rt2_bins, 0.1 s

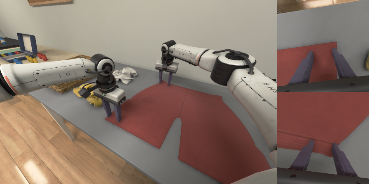R 663 -419 802, 16 -18 -97, 76 65 0, 50. L 484 -26 798, 0 0 -100, 76 65 0, 50. Base. Head -20 37. Camera 152 -30 1182, 75 -27 -60, -34 -94 0

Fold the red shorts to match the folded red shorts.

0 128 127 126 128 128 128 155 128 128 128 128 128 128 155 128 128 128 128 128
